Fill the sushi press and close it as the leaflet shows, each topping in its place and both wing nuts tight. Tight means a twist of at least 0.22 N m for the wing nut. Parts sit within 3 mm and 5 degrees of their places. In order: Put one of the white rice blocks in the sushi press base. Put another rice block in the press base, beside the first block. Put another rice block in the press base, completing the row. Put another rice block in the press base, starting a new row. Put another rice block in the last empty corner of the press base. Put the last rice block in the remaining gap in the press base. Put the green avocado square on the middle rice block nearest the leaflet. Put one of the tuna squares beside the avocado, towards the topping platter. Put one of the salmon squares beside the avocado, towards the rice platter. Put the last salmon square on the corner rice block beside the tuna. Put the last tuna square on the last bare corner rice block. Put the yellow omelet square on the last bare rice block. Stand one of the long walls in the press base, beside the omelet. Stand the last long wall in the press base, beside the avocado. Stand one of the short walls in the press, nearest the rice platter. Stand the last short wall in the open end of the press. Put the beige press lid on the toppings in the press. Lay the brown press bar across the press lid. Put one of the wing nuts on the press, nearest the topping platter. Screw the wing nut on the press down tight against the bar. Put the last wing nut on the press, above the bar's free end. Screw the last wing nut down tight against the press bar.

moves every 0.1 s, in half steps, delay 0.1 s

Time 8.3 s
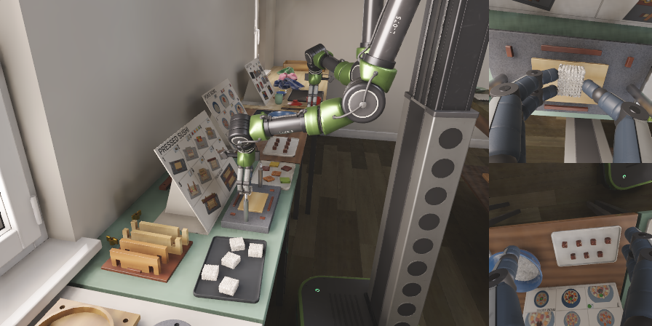C524 R582605657500600500476500403126t500425646i512574647m488574647e610555559 L504639512500600500523500597028t500522644i512478646m488477646e577554470

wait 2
L498500499
L496504500
L496516500
L498530499
L501534498
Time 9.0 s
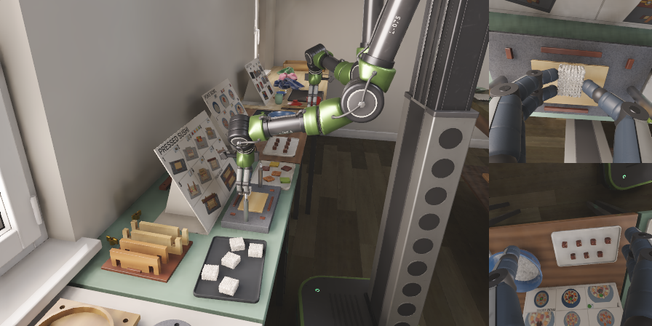C524 R582605657500600500476500403126t500425646i512574647m488574647e610555559 L503641513500600500524500597028t500522644i512478646m488477646e575554470

L501530498
hold
L501508498
hold
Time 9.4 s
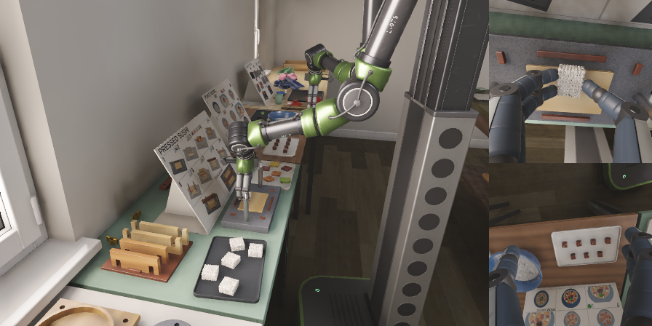C524 R582605657500600500476500403126t500425646i512574647m488574647e610555559 L503645512500600500523500597028t500522644i512478646m488477646e573553471

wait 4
L501500498
hold
hold
hold
Lt500497500i500503500m500502500
Lt500499500i500501500m500501500
Lt500502500i500498500m500498500
Lt500503500i500497500m500497500
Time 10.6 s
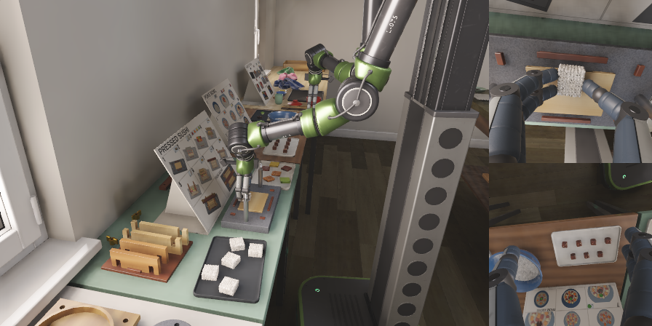C524 R582605657500600500476500403126t500425646i512574647m488574647e610555559 L503646512500600500523500597030t500524645i512477646m488476646e573553471

Lt500504500i500496500m500496500
Lt500508500i500493500m500492500
Li500493500m500494500
Lt500506500m500495500
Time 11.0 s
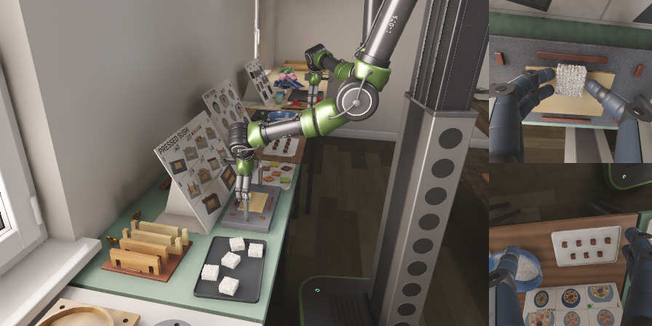C524 R582605657500600500476500403126t500425646i512574647m488574647e610555559 L503646512500600500523500597044t500531645i512470646m488470646e573553471

Li500497500
hold
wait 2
L501488498
L501470498
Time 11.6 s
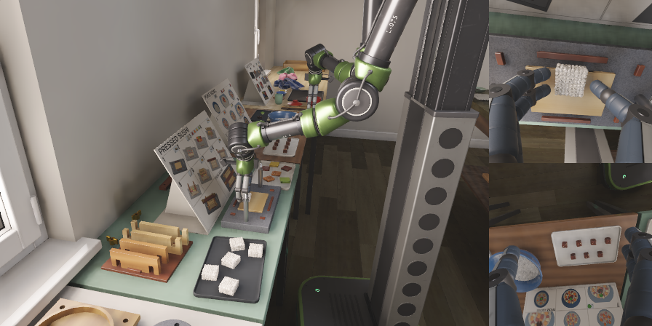C524 R582605657500600500476500403126t500425646i512574647m488574647e610555559 L503645512500600500523500597049t500534645i512468646m488468646e573553471

L500452496500510500500
L503440488500528500500
L505438473498550499500
L507442455498572499500
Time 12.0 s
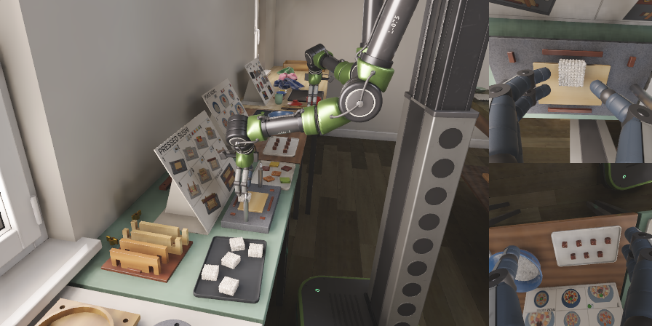C524 R582605657500600500476500403126t500425646i512574647m488574647e610555559 L503637511500600500535500594049t500534645i512468646m488468646e575554470

L507450439499588502500
L509458424499598502500
L512466416497602512500
L515470413494602525500
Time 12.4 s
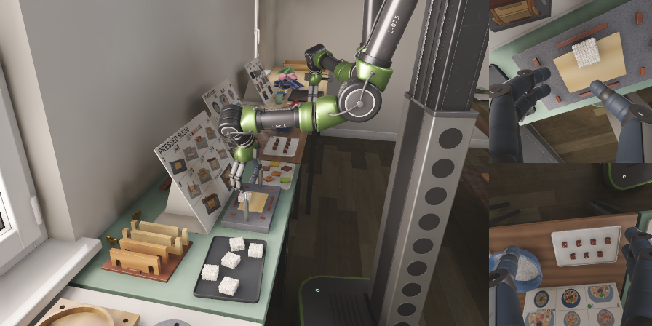C524 R582605657500600500476500403126t500425646i512574647m488574647e610555559 L504630500496600500576503565049t500534645i512468646m488468646e574554469

L519476411493602535500
L519476411490602539500
L519478408485602536500
L516478409481602528500
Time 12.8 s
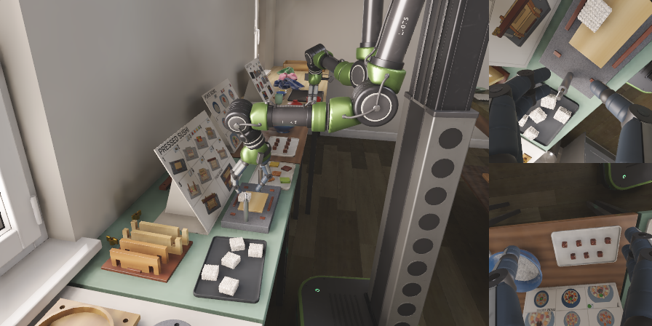C524 R582604657500600500476500403126t500425646i512574647m488574647e610555559 L506626486477597503596522515049t500534645i512468646m488468646e585555466

L514478408475602515500
L512478407472602504500
L512478407472602492500
L511482409473602479500
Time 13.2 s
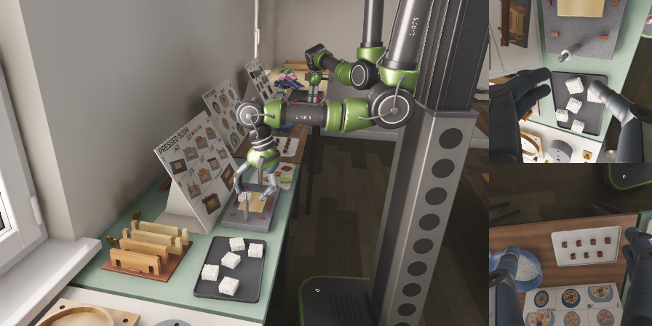C524 R582605657500600500476500403126t500425646i512574647m488574647e610555560 L507623472474596505587526459049t500534645i512468646m488468646e592556464

L509488412475602468500
L507496415476602459500
L507512423478602463500
L507532431484602476500
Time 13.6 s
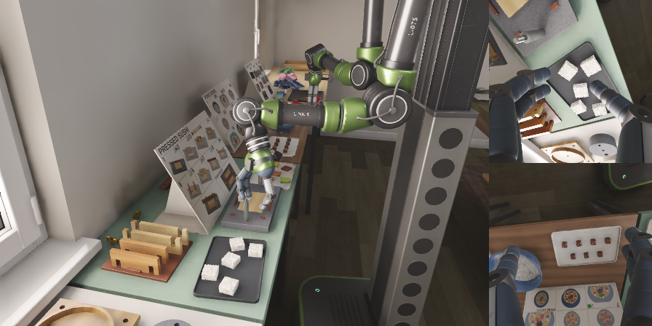C524 R582604657500600500476500403126t500425646i512574647m488574647e610555560 L509622459494600503555506416049t500534645i512467646m488468646e588556464

L508558444489600487500
L509584459493596496500
L507594474496584500500
L506590487497566501500
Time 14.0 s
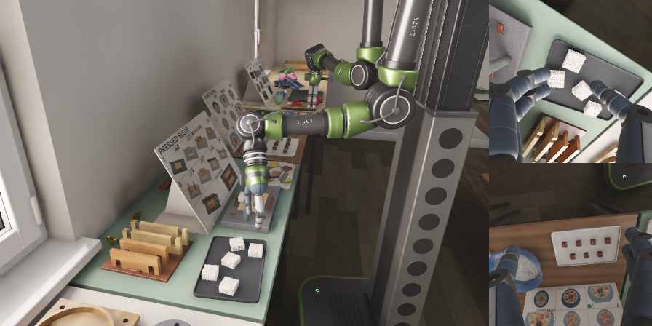C524 R582604657500600500476500403126t500425646i512574647m488574647e610555559 L510633451501600500506500400049t500534645i512467646m488468646e592556464

L503570495499546502500
L501546498
hold
L502510501
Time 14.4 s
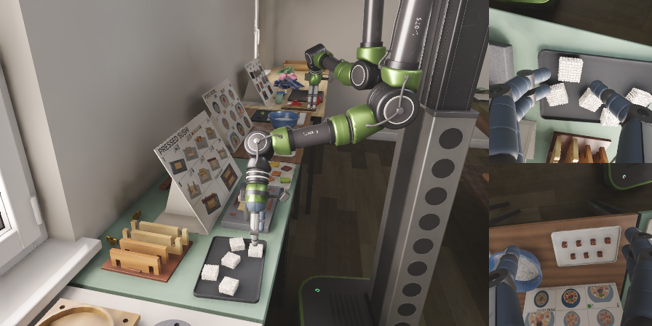C524 R582604657500600500476500403126t500425646i512574647m488574647e610555560 L510642450500600500487500401049t500534645i512467646m488468646e593556464

hold
L503502499500502500500
L501500498
hold
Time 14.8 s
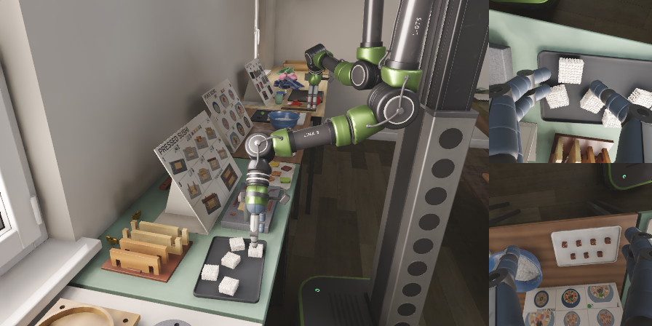C524 R582604657500600500476500403126t500425646i512574647m488574647e610555560 L510643450500600500486500401049t500534645i512467646m488468646e593556464

hold
L500512500
L500528500502498501500
L500542500
L503548499
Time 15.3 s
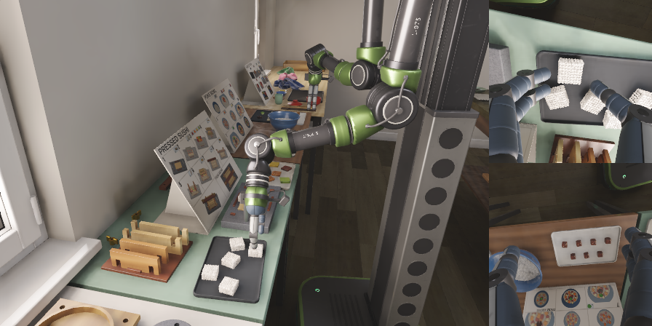C524 R582604657500600500476500403126t500425646i512574647m488574647e610555560 L510645450500600500486500401049t500534645i512467646m488468646e591556464

L503546499
L503538499
L501524498
L503514499
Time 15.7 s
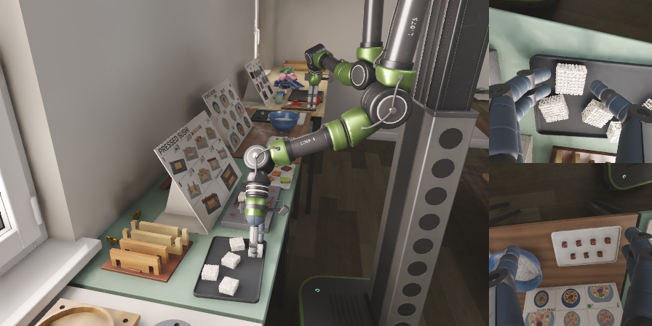C524 R582604657500600500476500403126t500425646i512574647m488574647e610555560 L510652450500600500486500401049t500534645i512467646m488468646e588556464

hold
hold
hold
Lt500497500i500504500m500503500
Lt500496500i500505500m500504500
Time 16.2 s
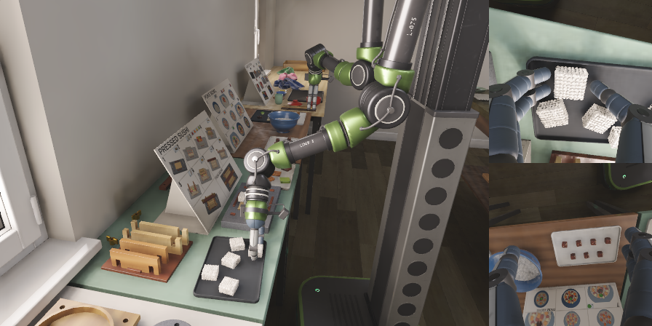C524 R582604657500600500476500403126t500425646i512574647m488574647e610555560 L510654450500600500486500401049t500534645i512468646m488468646e587556464

Lt500496500
Lt500496500i500505500m500504500
Lt500496500i500505500m500504500
Lt500496500
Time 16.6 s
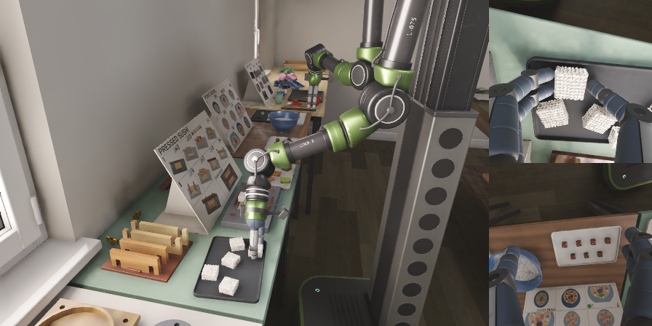C524 R582604657500600500476500403126t500425646i512574647m488574647e610555560 L510654450500600500486500401039t500529645i512473646m488472646e587556464

Lt500496500i500505500m500504500
Lt500501500i500499500
Lt500501500i500501500m500499500
Lt500497499i500503499m500501500
